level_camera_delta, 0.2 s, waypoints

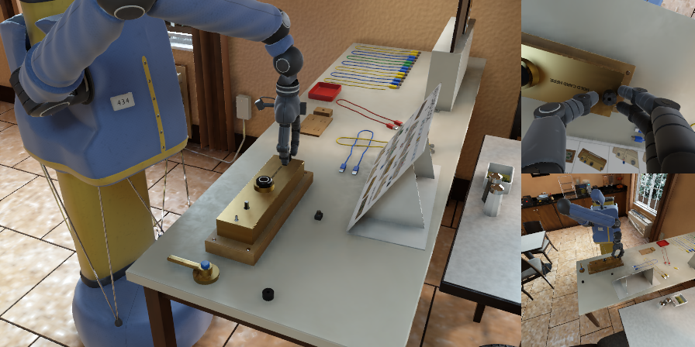R 63 708 1264, 0 100 0, 22 0 98, 31, tips 0 -28 177, 15 26 178, -15 26 178. Base. Camera 816, -1 52 85, 100 1 0

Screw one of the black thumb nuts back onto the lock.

R501500501500451501501t500499500i500500500m500500500 B500500500
